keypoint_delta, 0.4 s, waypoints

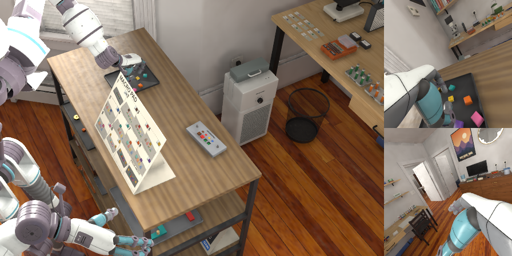R -139 1190 677, 60 58 55, 69 -4 -72, 119, tips 21 -14 152, 30 130 154, 6 130 155. L -232 1680 1795, 10 99 11, -63 15 -77, 13, tips 24 -34 133, 26 -81 135, 9 -54 92. Base. Camera 1702, 2 75 66, 100 -2 0

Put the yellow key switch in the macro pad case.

R500500500t500500500 L506515503505499506494502494t500495501i501507500m500500502 B500500500
